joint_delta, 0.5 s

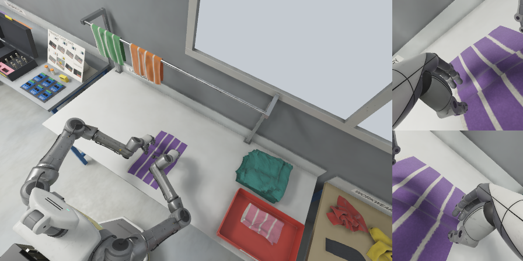R joints 46 29 -54 96 18 -78 65, 711 -91 58, 5 1 -100, 100 0 5, 31, tips 15 27 134, 25 74 135, 7 74 135, -12 75 131. L joints 75 43 -98 100 31 -60 100, 708 100 56, 5 0 -100, -100 -1 -5, 39, tips 14 -23 134, 25 -78 136, 6 -79 136, -11 -79 131. Torso joints 732. Base. Camera 174 -432 1461, 50 19 -84, 50 -86 11

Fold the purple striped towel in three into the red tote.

R465519491606485430532510t499496500i500505500m500505500r500506500 L493533491605475444544509t500504500i500496500m500496500r500496500 B500500500
